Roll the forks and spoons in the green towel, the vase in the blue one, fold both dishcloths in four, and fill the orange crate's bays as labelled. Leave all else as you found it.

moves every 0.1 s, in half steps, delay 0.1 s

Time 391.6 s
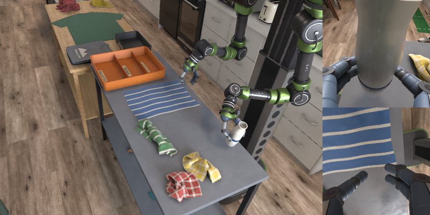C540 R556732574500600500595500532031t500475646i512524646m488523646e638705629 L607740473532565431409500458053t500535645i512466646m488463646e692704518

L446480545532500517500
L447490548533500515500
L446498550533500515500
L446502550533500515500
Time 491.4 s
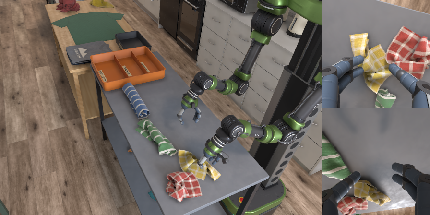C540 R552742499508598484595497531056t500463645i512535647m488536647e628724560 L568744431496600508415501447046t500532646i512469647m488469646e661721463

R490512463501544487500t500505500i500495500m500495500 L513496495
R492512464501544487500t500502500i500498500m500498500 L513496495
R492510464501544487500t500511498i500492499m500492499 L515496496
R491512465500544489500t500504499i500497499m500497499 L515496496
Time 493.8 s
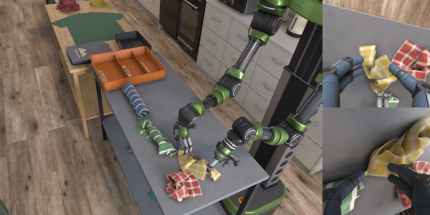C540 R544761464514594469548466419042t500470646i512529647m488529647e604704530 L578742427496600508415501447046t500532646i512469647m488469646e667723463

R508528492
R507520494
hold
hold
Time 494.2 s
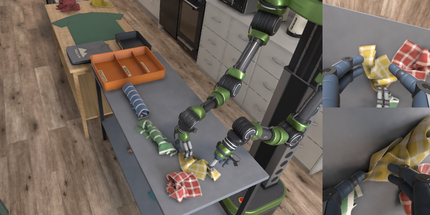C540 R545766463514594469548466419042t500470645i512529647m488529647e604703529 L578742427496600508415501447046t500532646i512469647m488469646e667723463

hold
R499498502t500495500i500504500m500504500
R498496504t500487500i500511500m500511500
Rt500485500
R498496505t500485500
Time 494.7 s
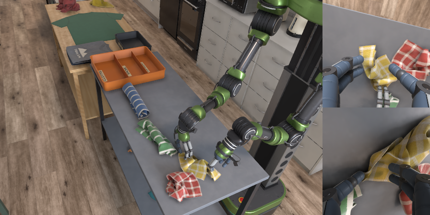C540 R544766463514594469548466419048t500467645i512532647m488532647e604703529 L578742427496600508415501447046t500532646i512469647m488469646e667723463

R498496505t500488500
R498496505
hold
R500500504t500496500
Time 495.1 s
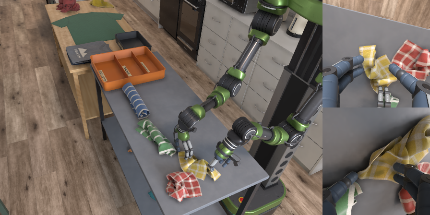C540 R544765463514594469548467419067t500455645i512539646m488539647e604703529 L578742427496600508415501447046t500532646i512469647m488469646e667723463

Rt500498500
Rt500499500
Rt500501500
Rt500503500i500498500m500498500
R500504504505500502500t500505500
R503506503513498506500t500505500i500496500m500496500
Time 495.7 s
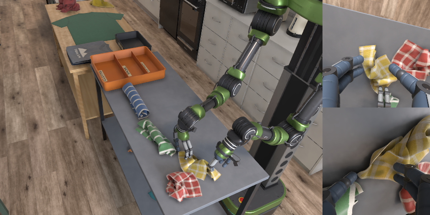C540 R544765463514594469548467419066t500456645i512539646m488539647e604703529 L578742427496600508415501447046t500532646i512469647m488469646e667723463

R503506503516498507500t500505500i500497500
R504506502518498508500t500505500i500496500m500496500
R501508503517498510500t500505501
R501508503517498510500t500504500i500497500m500497499
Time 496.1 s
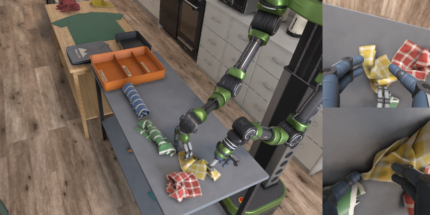C540 R544766464510597479550477416056t500462645i512535647m488535647e604701526 L578742427496600508415501447046t500532646i512469647m488469646e667723463

R501508503517496510500t500512498i500490498m500490498
R501508503518496508500t500521494i500482496m500482496
R501504503513498506500t500526492i500479495m500479495
R501500503t500493502i500506502m500506502
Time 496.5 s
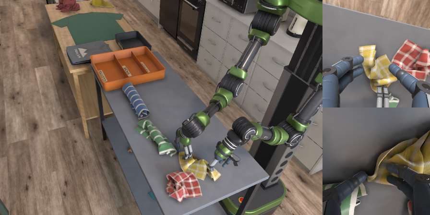C540 R543768464505599491553490416027t500478642i512522644m488523644e604698522 L578742427496600508415501447046t500532646i512469647m488469646e667723463

hold
Rt500483505i500514503m500514503
hold
Rt500496501
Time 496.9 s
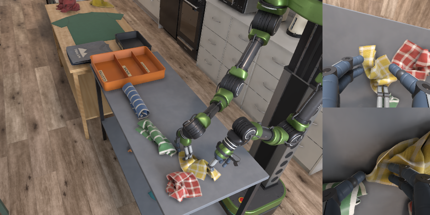C540 R543768464504600492553491415044t500470645i512530647m488530647e604697521 L578742427496600508415501447046t500532646i512469647m488469646e667723463

Rt500499501i500499500m500499500
Rt500507499i500493499m500493499
Rt500517495i500486497m500486497
Rt500523492i500482495m500482495
Rt500494502i500503501m500503501
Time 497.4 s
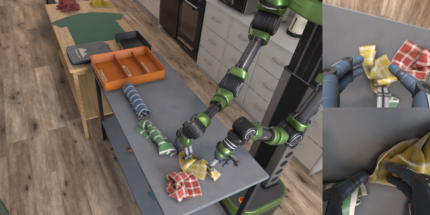C540 R543768464504600492553492415026t500480643i512522645m488522645e604697520 L578742427496600508415501447046t500532646i512469647m488469646e667723463

Rt500489505i500506503m500506503
Rt500487505
Rt500498501i500501501m500501501
Rt500505499i500496499m500496499
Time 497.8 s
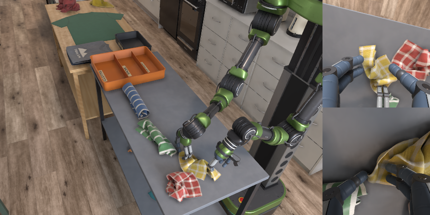C540 R543768464504600492553491415033t500475645i512525647m488525647e604697521 L578742427496600508415501447046t500532646i512469647m488469646e667723463

Rt500512496i500490497m500490497
Rt500521492i500484495m500484495
Rt500527487i500478492m500478492
Rt500519491i500483494m500483494
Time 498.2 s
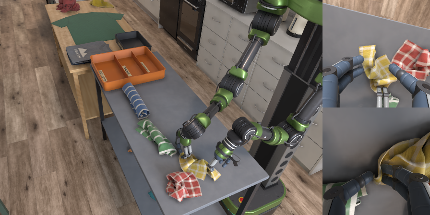C540 R543768464504600492553491415006t500491640i512513643m488513643e604697521 L578742427496600508415501447046t500532646i512469647m488469646e667723463

Rt500487508i500507505m500507505
Rt500492506i500505503m500504503
Rt500501502i500497500m500496500
Rt500517491i500486494m500485494
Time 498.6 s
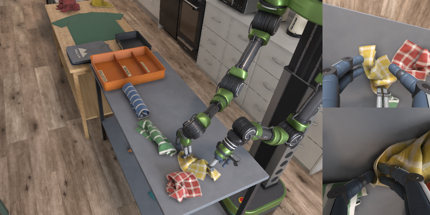C540 R543768464504600492553491415006t500489643i512512645m488512645e604697521 L578742427496600508415501447046t500532646i512469647m488469646e667723463

Rt500514493i500488495m500488495
Rt500492504i500506503m500505503
Rt500502500i500498500m500497500
Rt500513494i500489496m500489496
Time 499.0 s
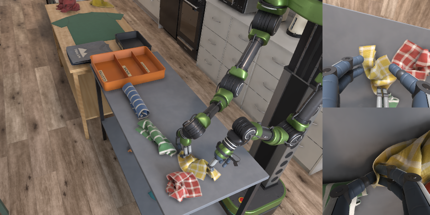C540 R543768464504600492553491415000t500494642i512508644m488508644e604697521 L578742427496600508415501447046t500532646i512469647m488469646e667723463

Rt500522487i500482491m500482491
Ri500483492m500482491
Rt500519488i500483492
Rt500519488
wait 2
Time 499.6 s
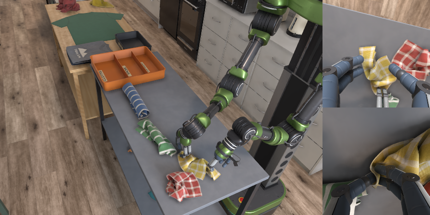C540 R543768464504600492553491415000t500497641i512505644m488506644e604697521 L578742427496600508415501447046t500532646i512469647m488469646e667723463

R504482506497496501500
R508466508497492501500
R510456511496490500500
R511454509496488498500
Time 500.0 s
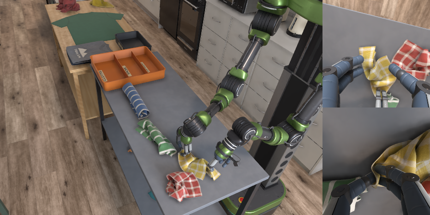C540 R544765465504600491555491417000t500497641i512505644m488506644e605699522 L578742427496600508415501447046t500532646i512469647m488469646e667723463

R511454509496488498500
R511454509496488498500
R512454512496488500500 L504500502
R515454515494484499500 L507500503502500501500
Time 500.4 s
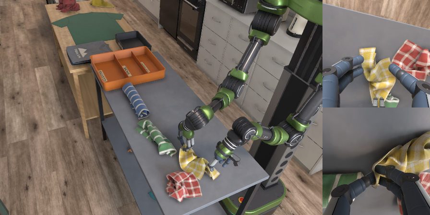C540 R546757466505599489561488422000t500497641i512505644m488506644e608703525 L578742427496600508415501447046t500532646i512469647m488469646e667723463

R519454522493478501500 L514500508504500502500
R523454528493474501500 L519500511505500502500
R527452532492470503500 L525500513507500503500
R532452536492466503500 L529502513507500503500
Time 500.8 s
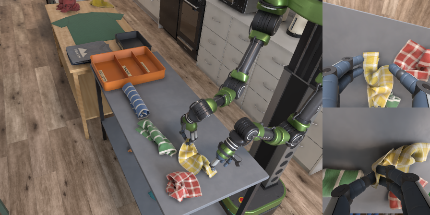C540 R549749470506599486571486431000t500497641i512505643m488506644e611708530 L580742428495599510415501447046t500532646i512469647m488469646e669723463

R533452539491464505500 L530504516507500503500
R533452539491462505500 L533504515506500505500
R533454539491462505500 L532504516509500504500
R533454539492462503500 L531502514509500504500
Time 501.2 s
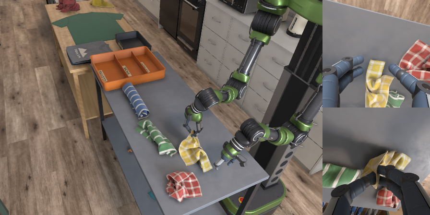C540 R555740476507598482585485449000t500497641i512504643m488506644e617714538 L586743430493599515415502447046t500532646i512469647m488469646e674725465

R533454539492464503500 L530502516509500504500
R533452539492464503500 L531504514509500504500
R532452536489464504500 L530504516509500504500
R532450536489464504500 L530504516511502505500
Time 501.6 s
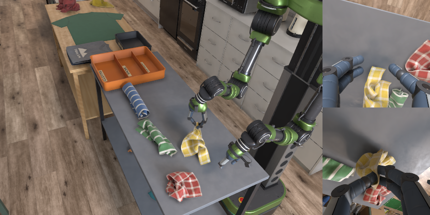C540 R560732482509597478594485471000t500497641i512504643m488506644e621718545 L591744433490597521415503447046t500532646i512469647m488469646e680726467

R530450535489464504500 L527506518513502506500
R529446533489464506500t500519488 L526506520514502508500
R527446532489462506500 L523506521516502509500
R528444530486462507500 L523506523517502510500
